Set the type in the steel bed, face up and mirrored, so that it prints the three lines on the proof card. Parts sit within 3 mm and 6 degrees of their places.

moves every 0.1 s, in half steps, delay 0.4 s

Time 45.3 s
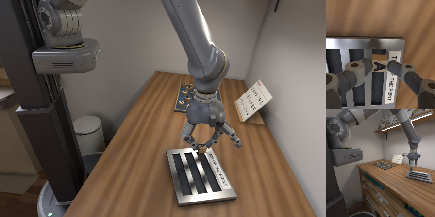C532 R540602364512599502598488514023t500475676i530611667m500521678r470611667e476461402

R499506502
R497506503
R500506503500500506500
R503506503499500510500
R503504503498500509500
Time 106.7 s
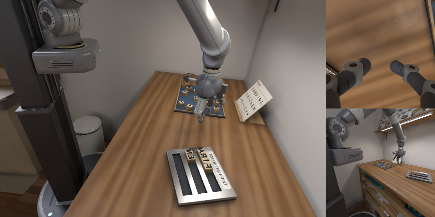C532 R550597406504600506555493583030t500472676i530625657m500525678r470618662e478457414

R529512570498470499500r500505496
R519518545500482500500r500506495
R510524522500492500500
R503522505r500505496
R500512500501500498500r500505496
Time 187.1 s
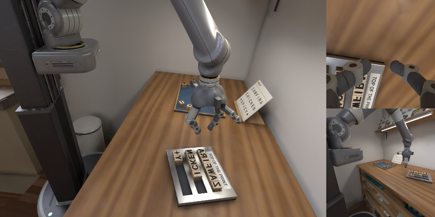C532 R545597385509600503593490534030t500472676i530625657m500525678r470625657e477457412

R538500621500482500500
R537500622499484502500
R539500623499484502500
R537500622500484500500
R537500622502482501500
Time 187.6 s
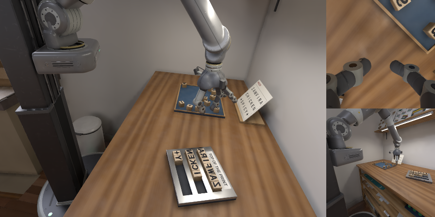C532 R556597419508600504587491549030t500472676i530624657m500525678r470625657e483458430

R538498621500482500500
R538500621500484500500
R537500622500484500500
R537500619500484500500
R537500616500484500500
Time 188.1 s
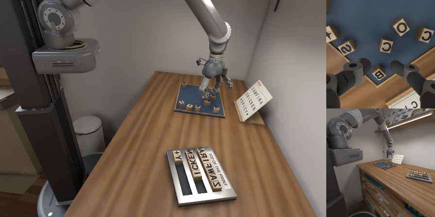C532 R566597454505600505578493563030t500472676i530624657m500525678r470625657e488464447

R532506604500486500500
R526514580500488500500
R516520551500492500500
R507524522
R503520505
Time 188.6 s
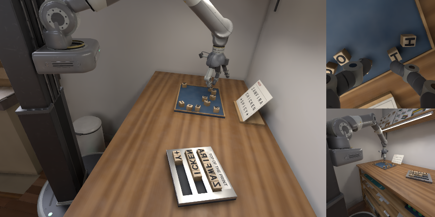C532 R577597487503600504567495574030t500472676i530624657m500525678r470625657e492477463

R500512500501500498500
R500504500
hold
hold
R501512498
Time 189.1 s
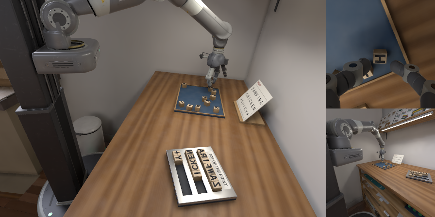C532 R581602500502600504562496578030t500472676i530624657m500525678r470625657e495489470

R500522500
R500526500
R500522500
R500514500
R500506500t500504500m500496500
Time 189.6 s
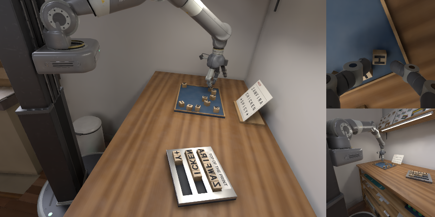C532 R581603500503600504562495578030t500472676i530624657m500525678r470625657e495490470

Rt500505500m500495500
R498502499m500495500
Rt500505500m500495500
Rt500502499i500499501m500496498r500499501
Ri500496504m500495498r500495504
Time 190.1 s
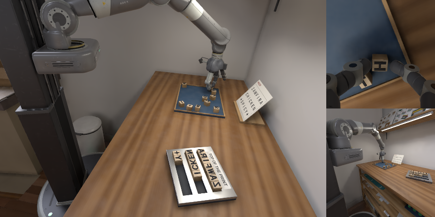C532 R581609500503600504562495578029t500473676i530624657m500525678r470625657e496493470

R500500500i500494505r500494505
R500492500r500494505
R500480500i500497503r500493506
R500460500
R500448497
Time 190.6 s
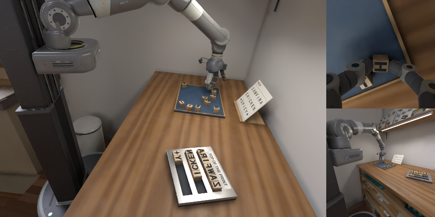C532 R581609500503600504562495578023t500476676i530623659m500522678r470622659e496493470

R496450486500502500500i500500499r500501499
R491462468500504500500
R483478440500508500500i500497502
R475492412500512500500i500494504
R470498394500514500500
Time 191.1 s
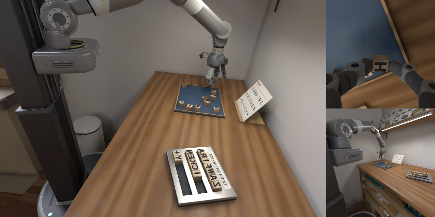C532 R581600500503600504562495578023t500476676i530617663m500522678r470614666e495488469

R466500386503514500500
R466500383503514500500e484454449
R466500383500516500500e484462452
R466500383500516500500e485466447
R466500383500516500500e485470444
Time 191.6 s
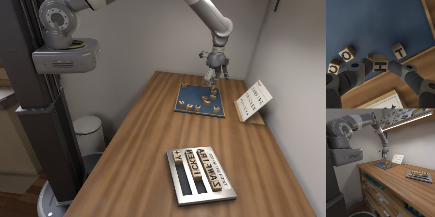C532 R574596478505600504570494571023t500476676i530611667m500522678r470613666e491473460

R467498382500516500500e486476443
R466500383500514500500
R466500383500514500500
R465500385500516500500
R467500382500516500500
